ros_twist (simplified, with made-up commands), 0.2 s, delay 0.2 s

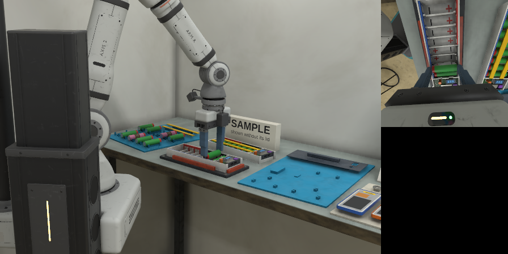R 230 -322 871, 0 0 -100, 81 -59 0, 64. Camera -1035 -352 1257, 97 7 -25, 8 -100 1

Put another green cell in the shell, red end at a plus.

twist: {linear: {x: 0.000, y: 0.000, z: -0.003}, angular: {x: 0.00, y: 0.00, z: 0.00}}
gripper: {position: 0.040}
